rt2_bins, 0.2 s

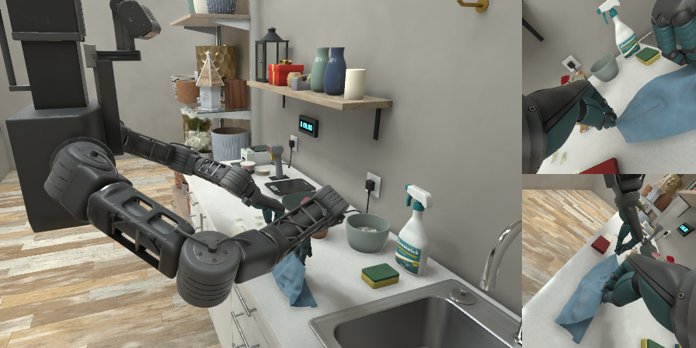R 549 -236 1031, 0 0 -100, 2 100 0, 0, tips 14 40 125, 22 50 126, 4 50 126, -12 47 121. L 546 -55 1018, 9 1 -100, -100 -1 -9, 0, tips 15 -43 125, 22 -52 126, 4 -43 123, -13 -47 122. Base. Camera 134 -1006 1571, 34 88 -33, 93 -36 0

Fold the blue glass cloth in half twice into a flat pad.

0 127 128 130 128 128 128 254 128 128 128 128 128 128 128 128 128 128 128 128 128 128 129 128 128 128 255 128 128 128 128 128 128 128 128 128 128 128 128 128 128 128
